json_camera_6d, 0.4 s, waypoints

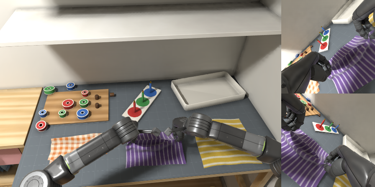R 155 187 972, -1 74 67, -24 -65 72, 2, tips 16 39 123, 21 53 125, 4 58 124, -12 52 122, -28 90 109. L -31 197 958, -1 75 67, -3 67 -75, 0, tips 16 -47 121, 21 -61 124, 5 -61 124, -12 -59 121, -27 -70 109. Base. Camera 855, 1 -74 -67
{"right": {"position": [0.155, 0.187, 0.972], "rotation": [-0.971, 0.155, -0.185, -0.241, -0.649, 0.722], "gripper": 0.002, "thumb": [0.016, 0.039, 0.123], "index": [0.021, 0.053, 0.125], "middle": [0.004, 0.058, 0.124], "ring": [-0.012, 0.052, 0.122], "little": [-0.028, 0.090, 0.109]}, "left": {"position": [-0.031, 0.197, 0.958], "rotation": [0.999, 0.028, -0.021, -0.035, 0.665, -0.746], "gripper": 0.000, "thumb": [0.016, -0.047, 0.121], "index": [0.021, -0.061, 0.124], "middle": [0.005, -0.061, 0.124], "ring": [-0.012, -0.059, 0.121], "little": [-0.027, -0.070, 0.109]}, "base": [0.000, 0.000, 0.000]}

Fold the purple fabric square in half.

{"right": {"position": [0.156, 0.176, 0.949], "rotation": [-0.973, 0.155, -0.173, -0.232, -0.650, 0.724], "gripper": 0.000, "thumb": [0.016, 0.047, 0.120], "index": [0.021, 0.046, 0.123], "middle": [0.004, 0.058, 0.124], "ring": [-0.013, 0.052, 0.122], "little": [-0.028, 0.090, 0.109]}, "left": {"position": [-0.030, 0.187, 0.934], "rotation": [0.999, 0.029, -0.031, -0.042, 0.665, -0.745], "gripper": 0.000, "thumb": [0.016, -0.050, 0.120], "index": [0.021, -0.058, 0.123], "middle": [0.004, -0.062, 0.124], "ring": [-0.012, -0.061, 0.121], "little": [-0.028, -0.070, 0.109]}, "base": [0.000, 0.000, 0.000]}
